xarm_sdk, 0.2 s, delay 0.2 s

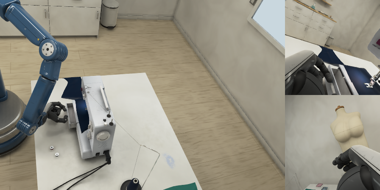R 778 48 570, 13 89 -43, 93 5 37, 136, tips 21 -15 175, 30 148 177, 6 149 178, -18 150 173, -40 147 146. L 555 567 64, -1 88 -47, 100 1 0, 19, tips 23 -37 155, 24 -92 156, 9 -64 89, -14 -61 79, -31 -59 72. Camera 1547 444 1340, -60 38 -71, 32 92 22
right.set_servo_cartesian([777.7, 48.0, 569.6, 139.5, -55.6, 127.9])
right.set_gripper_position(850)
right.move_thumb(21.2, -15.5, 175.3)
right.move_index(29.9, 148.4, 177.0)
right.move_middle(5.6, 149.1, 178.0)
right.move_ring(-17.8, 149.7, 172.7)
right.move_little(-39.9, 147.0, 145.9)
left.set_servo_cartesian([554.5, 567.4, 64.5, -180.0, -62.1, 90.8])
left.set_gripper_position(121)
left.move_thumb(23.2, -37.3, 154.9)
left.move_index(24.5, -92.1, 156.1)
left.move_middle(8.8, -63.8, 89.2)
left.move_ring(-14.2, -60.6, 79.4)
left.move_little(-31.3, -59.4, 71.8)

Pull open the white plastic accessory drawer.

right.set_servo_cartesian([777.9, 48.0, 569.5, 139.6, -55.6, 127.9])
left.set_servo_cartesian([555.2, 555.1, 68.7, -179.5, -60.1, 88.2])
left.set_gripper_position(146)
left.move_thumb(23.2, -33.8, 154.9)
left.move_index(23.9, -96.9, 156.1)
left.move_middle(8.8, -63.2, 92.7)
left.move_ring(-14.2, -58.6, 81.9)
left.move_little(-30.4, -58.7, 72.6)
